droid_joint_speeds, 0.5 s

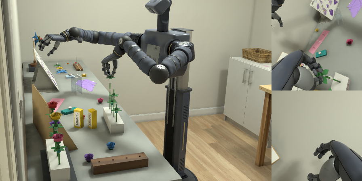R joints 90 61 -78 103 38 -44 42, 686 -279 384, 64 -6 -77, 75 28 60, 50, tips 15 14 124, 24 79 126, 6 79 125, -10 40 66, -22 39 60. L joints 77 27 -65 123 71 -80 31, 406 -25 266, 0 0 -100, -49 87 0, 6, tips 15 -33 124, 24 -53 125, 7 -55 125, -10 -42 58, -22 -41 53. Torso joints 707. Base. Camera 1362 1549 732, -56 -77 -29, -81 58 2

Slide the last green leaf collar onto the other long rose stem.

[0.00, 0.00, 0.00, 0.00, 0.00, 0.00, 0.00, 0.48, 0.000, 0.000, 0.000, 0.000, 0.000, 0.000, 0.000, 0.000, 0.000, 0.000, 0.000, 0.000, 0.000, 0.000, 0.000, -0.04, -0.04, -0.14, 0.04, -0.21, -0.03, 0.03, 1.00, 0.000, 0.000, 0.000, 0.000, 0.000, 0.000, 0.000, 0.000, 0.000, -0.002, -0.002, -0.002, -0.001, 0.000, -0.002, 0.000, 0.000, 0.000, 0.000]
